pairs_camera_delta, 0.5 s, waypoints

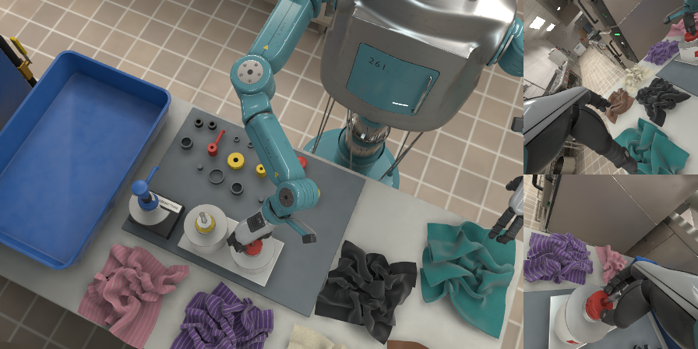R -24 161 1160, -1 38 92, -95 29 -14, 28, tips 9 26 123, 24 69 125, 6 70 125. L 498 75 1000, 0 37 93, 43 -84 34, 96, tips 15 12 123, 21 -106 124, 4 -106 125. Base. Camera 2198, 0 -37 -93

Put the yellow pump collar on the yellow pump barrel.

R: position x=-8 y=-49 z=+0 rotation rx=+0.2 ry=-4.3 rz=-10.7 grip=+33 thumb thumb_x=+6 thumb_y=-17 thumb_z=+2 index index_x=+0 index_y=+16 index_z=+1 middle middle_x=+0 middle_y=+15 middle_z=+1 | L: position x=+0 y=+1 z=+0 rotation rx=+0.1 ry=+0.0 rz=+0.0 | base forward=+0 left=+0 turn_left=+0.0
